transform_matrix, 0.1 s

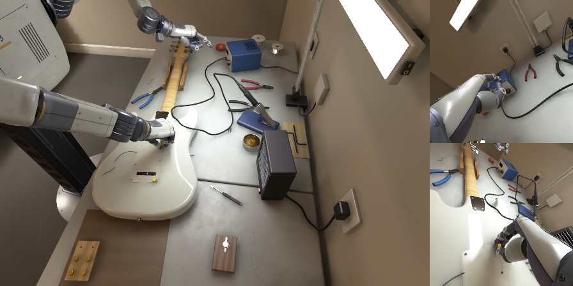R 476 5 82, 0 1 -100, 40 91 1, 2, tips 14 37 125, 24 54 125, 6 54 125, -10 43 56, -22 42 51. L 430 464 138, 32 20 -93, -79 -48 -37, 0, tips 33 -78 94, 29 -110 121, 5 -40 64, -10 -37 59, -22 -37 54. Base. Camera 791 -405 716, -19 58 -79, 95 31 0
right matrix: -0.915 0.404 -0.001 0.476 0.404 0.915 0.014 0.005 0.007 0.012 -1.000 0.082; gripper: 0.002; thumb: 0.014 0.037 0.125; index: 0.024 0.054 0.125; middle: 0.006 0.054 0.125; ring: -0.010 0.043 0.056; little: -0.022 0.042 0.051
left matrix: 0.522 -0.791 0.319 0.430 -0.853 -0.484 0.196 0.464 -0.001 -0.374 -0.927 0.138; gripper: 0.000; thumb: 0.033 -0.078 0.094; index: 0.029 -0.110 0.121; middle: 0.005 -0.040 0.064; ring: -0.010 -0.037 0.059; little: -0.022 -0.037 0.054
base: 0.000 0.000 0.000

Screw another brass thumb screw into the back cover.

right matrix: -0.634 0.773 0.002 0.475 0.773 0.634 0.004 0.007 0.002 0.004 -1.000 0.082; gripper: 0.000; thumb: 0.019 0.053 0.120; index: 0.022 0.048 0.123; middle: 0.005 0.052 0.123; ring: -0.011 0.042 0.056; little: -0.022 0.042 0.050
left matrix: 0.522 -0.791 0.319 0.429 -0.853 -0.484 0.196 0.464 0.000 -0.374 -0.927 0.138; thumb: 0.033 -0.078 0.095; index: 0.029 -0.111 0.121
